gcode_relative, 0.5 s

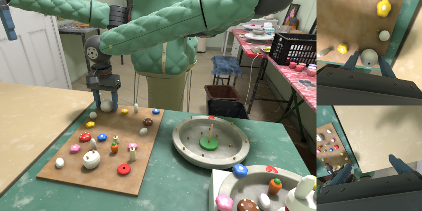R 755 -302 295, 0 0 -100, 0 -100 0, 110. L 619 -69 28, 0 0 -100, 0 -100 0, 59. Camera 1185 274 406, -83 -21 -51, -25 97 1

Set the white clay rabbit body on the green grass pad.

T1 G91 G1 X-0.1 Y-0.1 Z0.0
T2 G91 G1 X0.0 Y-0.3 Z-0.5 A0.0 B0.0 C0.0 S39.7
